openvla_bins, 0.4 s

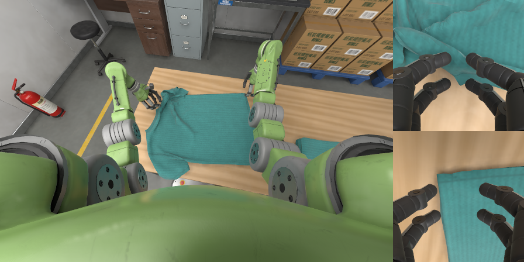R 315 -248 798, -1 38 92, 1 92 -38, 49, tips 18 -33 146, 18 32 146, -18 32 146, -18 -32 146. L -236 -163 784, 46 36 81, 0 91 -41, 17, tips 18 16 146, 18 -17 146, -18 -17 146, -18 17 146. Base. Head 0 66. Camera 1514, 0 -40 -91

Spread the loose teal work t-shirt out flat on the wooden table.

122 115 153 124 128 128 95 128 129 128 128 127 128 128 127 128 128 129 128 130 143 141 128 128 128 8 128 124 127 128 133 126 128 133 126 128 123 126 128 128 128 128 128
